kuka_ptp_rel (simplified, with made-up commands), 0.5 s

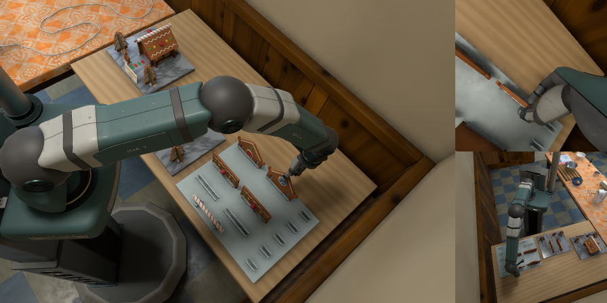R joints -11 71 65 44 -26, 623 107 100, -48 -36 -80, 64 48 -60, 0, tips 20 35 123, 19 50 107, 6 44 68. Torso joints 826. Base. Camera 340 -249 998, 10 45 -89, 100 -5 8

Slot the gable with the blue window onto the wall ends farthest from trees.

PTP_REL {A1 -1.40, A2 -12.13, A3 6.95, A4 5.53, A5 -4.14}
